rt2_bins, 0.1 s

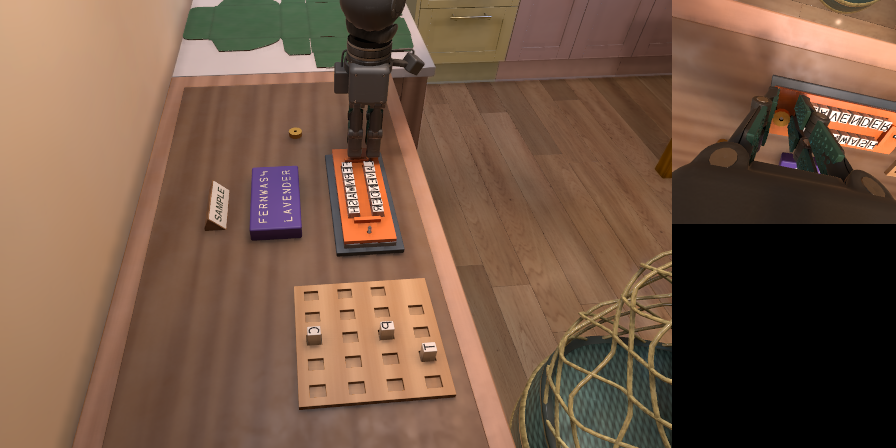R 696 -93 60, 0 -1 -100, -17 99 -1, 24. Camera 630 606 555, 11 -71 -70, -99 -16 1

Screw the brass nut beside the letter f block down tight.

0 128 128 128 128 128 128 170
